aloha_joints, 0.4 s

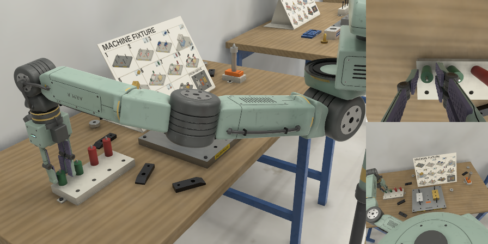R joints -52 103 90 59 79 97 8, 827 239 57, 0 0 -100, -28 -96 0, 31. Torso joints 606. Base. Camera 241 872 581, 33 -83 -45, -94 -35 -6
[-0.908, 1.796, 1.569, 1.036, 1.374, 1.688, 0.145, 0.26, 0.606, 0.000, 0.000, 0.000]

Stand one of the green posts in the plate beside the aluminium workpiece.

[-0.910, 1.790, 1.572, 1.041, 1.377, 1.682, 0.143, 0.13, 0.606, 0.000, 0.000, 0.000]
